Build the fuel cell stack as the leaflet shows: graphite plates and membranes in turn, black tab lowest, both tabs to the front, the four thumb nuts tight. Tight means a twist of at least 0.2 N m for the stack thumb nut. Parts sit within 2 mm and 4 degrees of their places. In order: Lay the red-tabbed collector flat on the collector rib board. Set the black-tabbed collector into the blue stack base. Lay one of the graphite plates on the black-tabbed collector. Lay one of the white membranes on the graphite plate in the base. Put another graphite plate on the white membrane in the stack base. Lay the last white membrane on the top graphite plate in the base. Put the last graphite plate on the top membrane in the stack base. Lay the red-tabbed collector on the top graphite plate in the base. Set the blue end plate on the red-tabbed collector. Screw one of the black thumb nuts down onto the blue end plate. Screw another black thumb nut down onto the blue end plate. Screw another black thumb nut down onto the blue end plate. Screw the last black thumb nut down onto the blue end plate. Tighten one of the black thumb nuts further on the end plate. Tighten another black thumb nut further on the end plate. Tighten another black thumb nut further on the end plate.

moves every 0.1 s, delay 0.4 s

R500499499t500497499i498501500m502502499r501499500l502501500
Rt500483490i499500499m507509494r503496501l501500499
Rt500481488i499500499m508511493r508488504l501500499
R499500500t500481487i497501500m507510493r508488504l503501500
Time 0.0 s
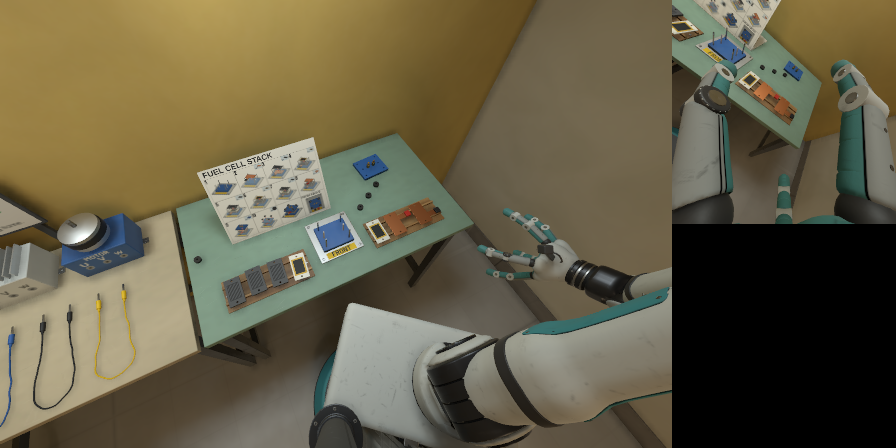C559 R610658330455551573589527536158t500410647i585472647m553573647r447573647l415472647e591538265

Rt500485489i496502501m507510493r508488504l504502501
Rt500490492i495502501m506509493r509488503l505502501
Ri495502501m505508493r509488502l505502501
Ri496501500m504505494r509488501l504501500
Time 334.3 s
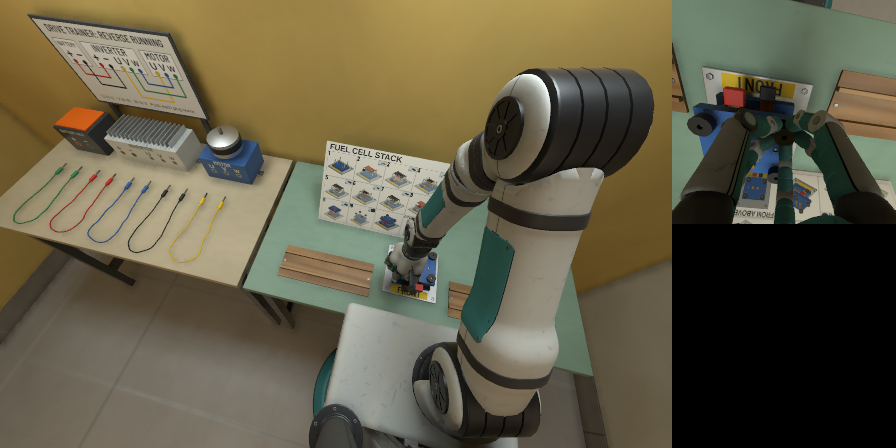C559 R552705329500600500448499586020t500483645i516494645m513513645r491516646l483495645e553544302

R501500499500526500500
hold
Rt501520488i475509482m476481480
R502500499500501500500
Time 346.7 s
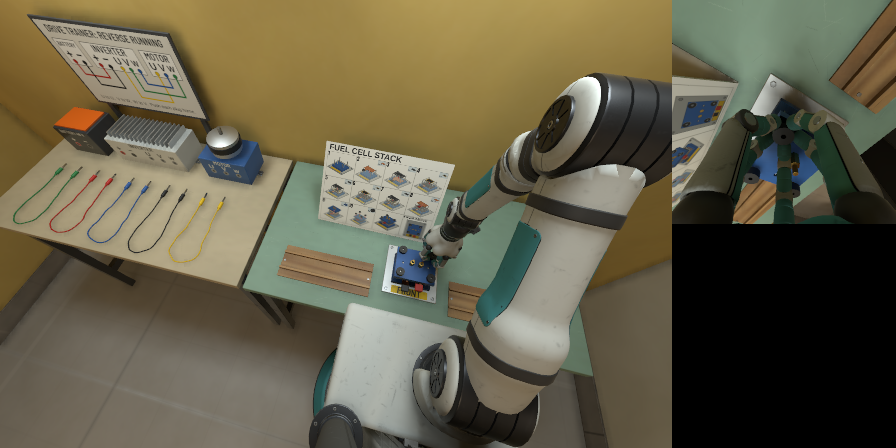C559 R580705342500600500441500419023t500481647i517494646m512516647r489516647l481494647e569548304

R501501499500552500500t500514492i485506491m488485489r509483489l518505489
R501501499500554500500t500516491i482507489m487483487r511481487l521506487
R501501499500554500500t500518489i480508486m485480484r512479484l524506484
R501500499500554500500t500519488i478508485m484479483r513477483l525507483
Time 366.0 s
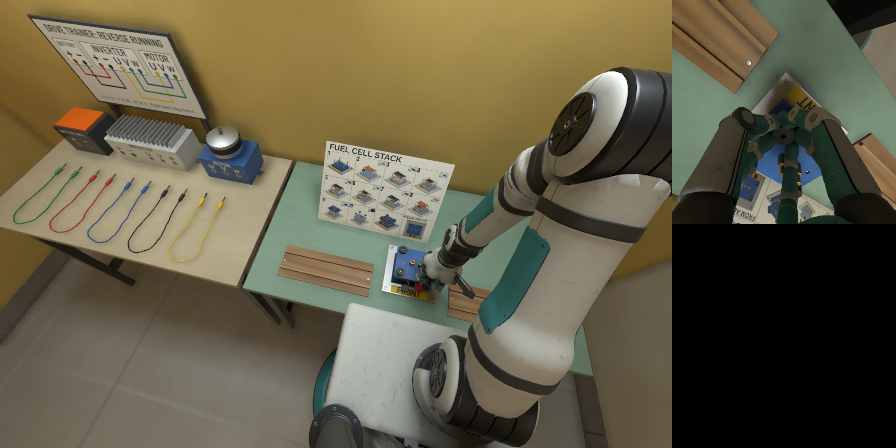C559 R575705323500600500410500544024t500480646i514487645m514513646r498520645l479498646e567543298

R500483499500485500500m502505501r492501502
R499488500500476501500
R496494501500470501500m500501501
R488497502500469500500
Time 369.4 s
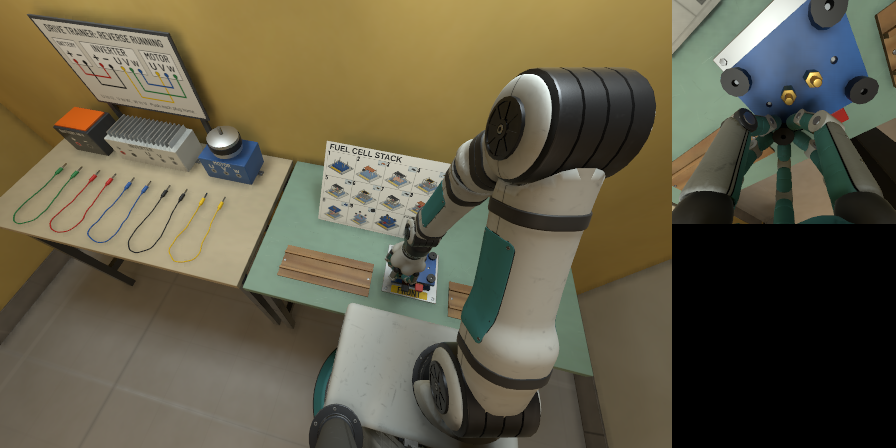C559 R552705329500600500477500403022t500481646i518494647m511514646r489516647l481494646e553544302

Rt500517490i476512483m481484485r510476484l526500485
Rt500519488i474514480m477483482r510473482l528499482
Rt500520487i473515478m476483480r510472480l530498481
R501500498500503500500i473516478m475483480r509472480l530498481
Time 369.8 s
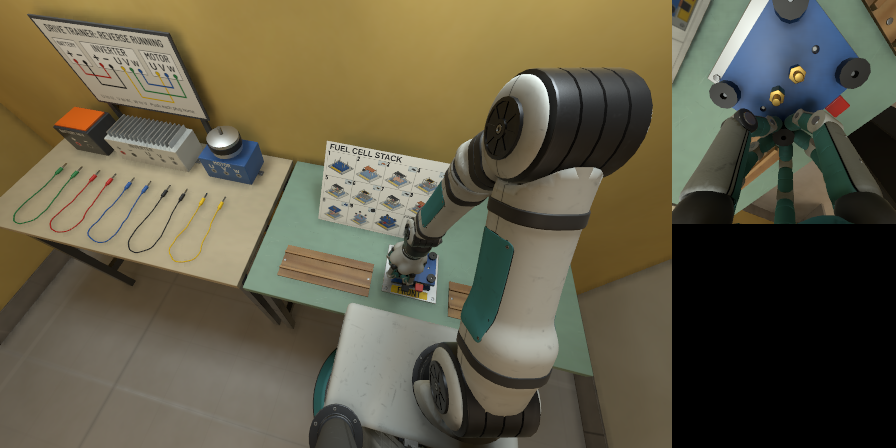C559 R552705329500600500448500414020t500482645i516493646m513512645r492517645l481498645e553544302

R501500498500513500500r509471481l530498481
R501500498500521500500
R501500498500516500500i474517479m473485481r507470480
Rt501520488i476519480r506469480
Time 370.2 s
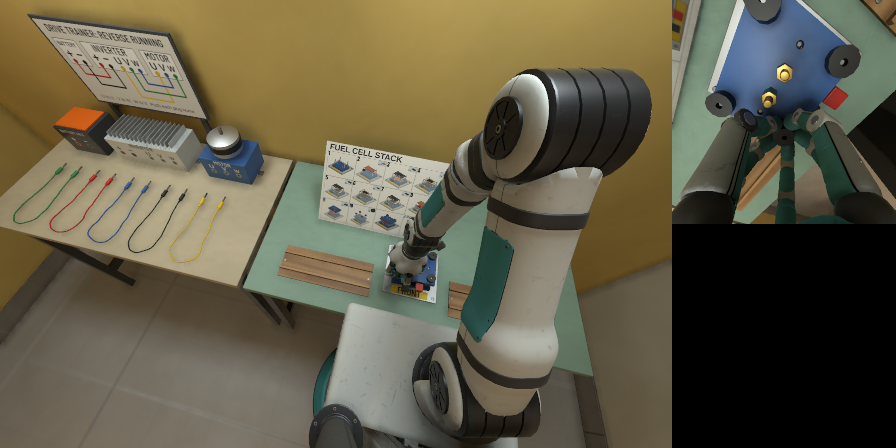C559 R552705329500600500441500419020t500483645i516492646m514511645r494517645l482498645e553545302

hold
Rt501519488i478520481m472488482r505468480l530499481
R500499499500503500500t501519488i479521481r504467480l530498481
R500499499500513500500
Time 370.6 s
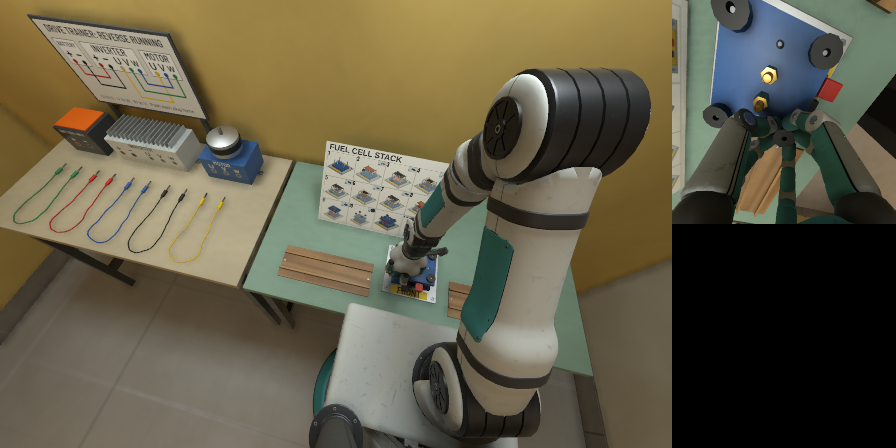C559 R552706329500600500426500432019t500483645i513491645m515509644r495518645l483495645e552545302

R500500499500521500500t501519488i479522481m471489482r503466479l531497480
R500500499500517500500t501519488i480523481m470490482r502466479l531496480
Rt501519488m469492482r501465479l532494480
R500499500t501519488i482525482m469493482r500464479l533493479
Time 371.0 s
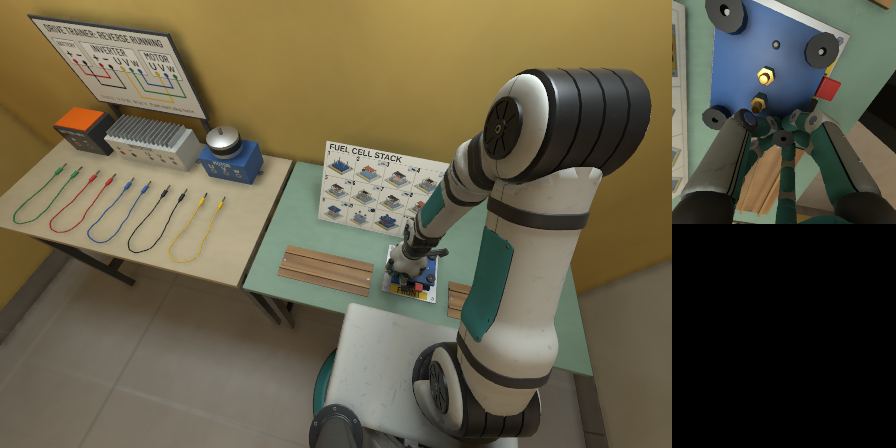C559 R552706329500600500424500435019t500483645i513491645m514509644r495518645l482495645e552545302

Rt502519488i483525482m468494482r499464478
Rt501514492i485519487m475494487r501471484l528498484
R500498500t500505497i495505497m493497497r502491496l510499496
R500496500t500499500i500499500m501500500r500500501l501500500
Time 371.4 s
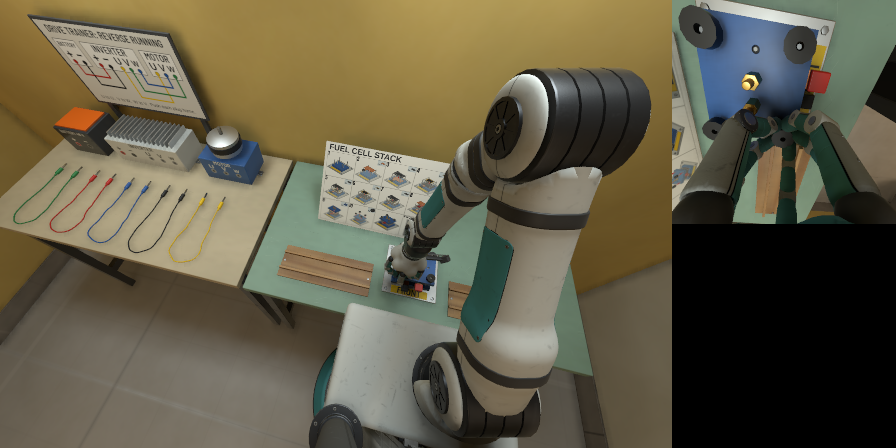C559 R552706329500600500414500449018t500484645i512491644m514507644r495518645l481496645e552545302

R500496500i501500500m500501500r499500500l500499500
R500496499r498500500l499499500
R500493499t500500499i500501499m498502499
R500488499t500498499i502501499m499503499r497501499l497498499
R501478499t500492500i509500500m502509500r492504500l494497500
R501469499t500488502i515500501m503514502r489507501l491495501
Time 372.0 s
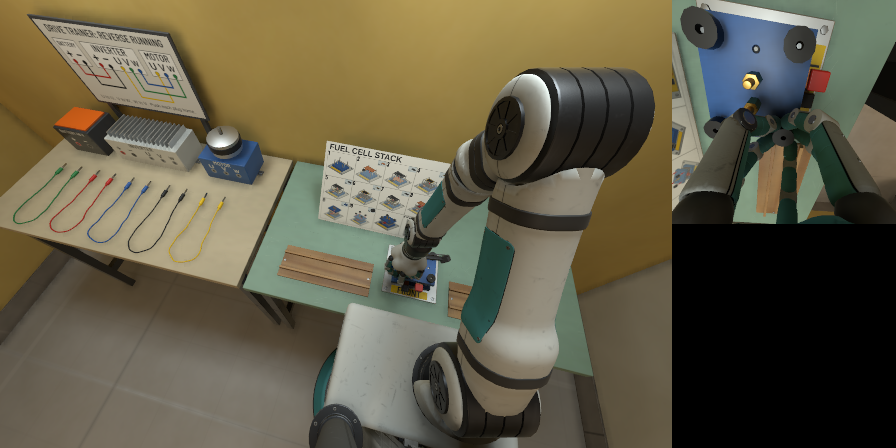C559 R552705329500600500413500450022t500481645i514489645m517508644r496520646l480497646e552544302

R501467499t500487502i516499502m505516503r488508502l489495501
R502472499500501500500t500487501i515498501m505514502r490509501l488495500
R504483502501503500500t500488500i513497501m506512501r491509500l488495500
R507492506503505500500t500488500i512497500m506511500r492509500l488495500
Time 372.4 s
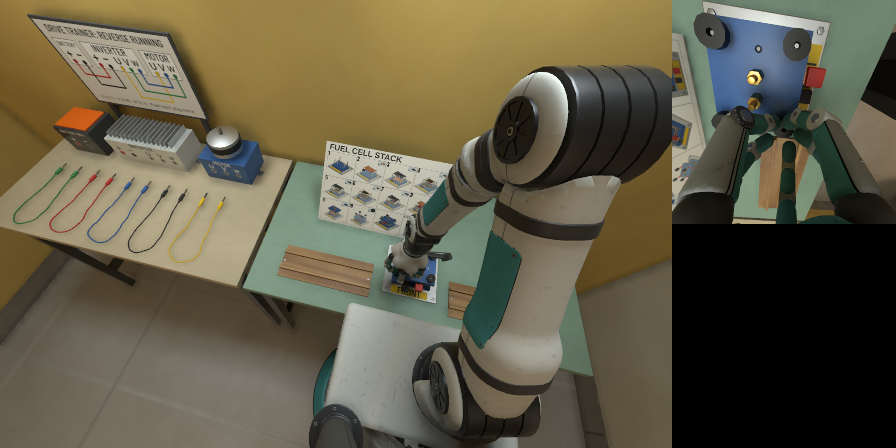C559 R552700329500600500413500451027t500479645i517490645m516512644r492521645l477495646e552541296

R514497511506510500500t500489500i512497500m507511500r492509500l488496500
R521498516508515500500t500489500i512497500m507510500r492509500l489496500
R528497520510519500500t500489500i511496500m507510500r493509500l489496500
R532496521512522501500t500489500i511496500m507510500r493510500l489496500
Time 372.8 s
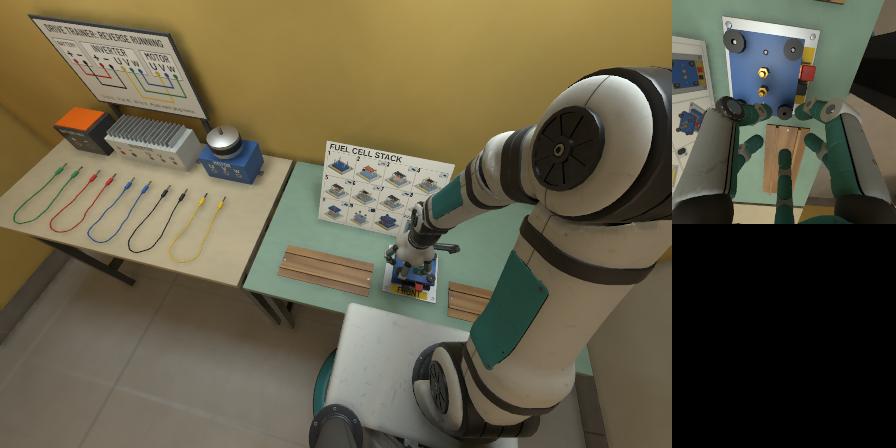C559 R553689330500600501412500453059t500462647i535488646m522529647r479531646l464489646e553534285

R535494520513523501500t500489500i511496500m507510500r493510500l489496500
R537493519513523500500t500489500i512496500m507510500r493510500l489497500
R539492518513522500500t500489500i512496500m507509500r493510500l489497500
R540491516513522500500t500489500i511497500m507509500r493509500l489497500
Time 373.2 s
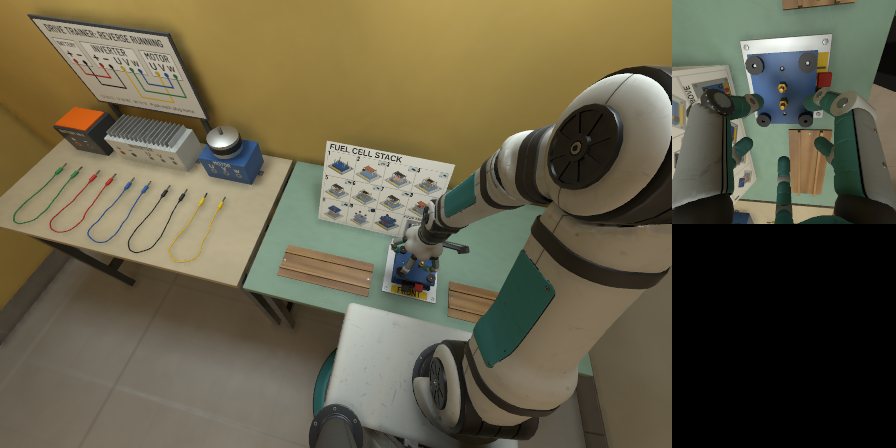C559 R561688336501599512404504472087t500448647i549484647m530541647r470541647l450484647e556534284

R543490513513522501500t500488500i511497500m507509500r493509500l489496500
R545489510513522501500t500489500i511497500m507510500r493509500l489496500
R547488508514522501500t500490500i511496500m507510500r493509500l489496500
R548486506515522501500t500490500i511496500m506509500r493509500l489496500
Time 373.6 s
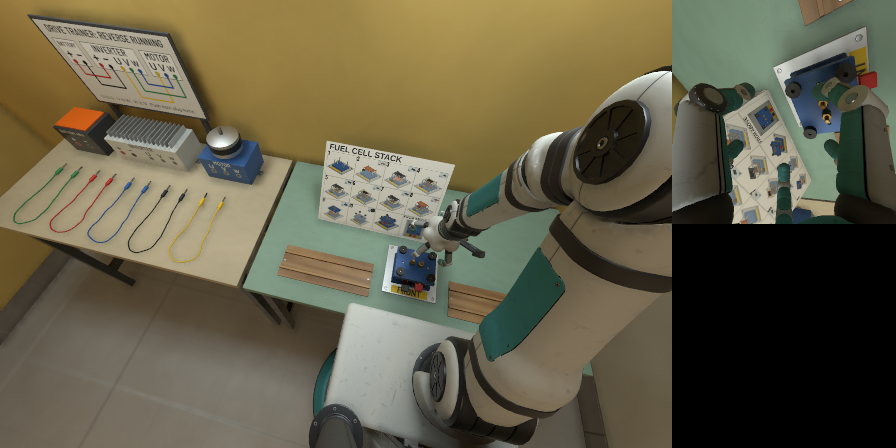C559 R576685346507595529400505506116t500434647i563480647m539553647r462553647l437480647e561534283

R548485503515522500500t500491500i509497500m505508500r494508500l491497500
R548484500515522500500
R548483497515521500500r499502500
R548483495515521500500
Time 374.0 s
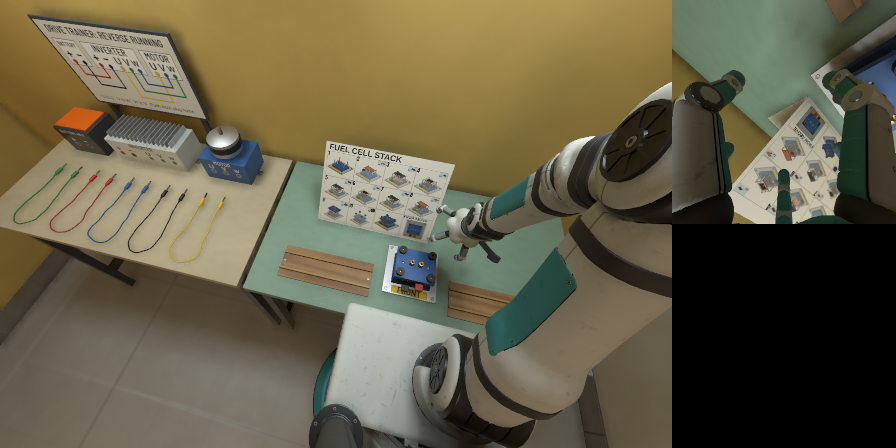C559 R594680352517589543408499539145t500419647i576475647m548565647r453565647l423475647e566534281

R548482493515520500500
R547482490515519500500
R544481488515518500500
R540482487514517499500
